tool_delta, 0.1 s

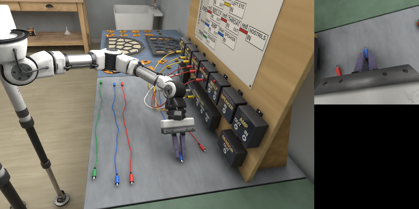R 106 550 481, 12 77 -63, -98 0 -19, 11. Base. Camera 574, 3 58 81, 100 -5 0

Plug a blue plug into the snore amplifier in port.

R515529487501501500489
